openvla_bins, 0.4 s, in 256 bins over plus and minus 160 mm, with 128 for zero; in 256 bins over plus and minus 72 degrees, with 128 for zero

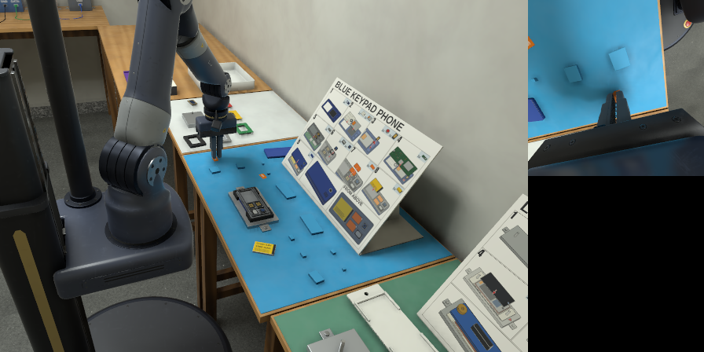R -144 -68 1250, -6 83 56, -92 17 -35, 5. Base. Camera 1460, 7 -83 -55

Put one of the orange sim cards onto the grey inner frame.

128 135 134 127 128 128 18 128 128 128
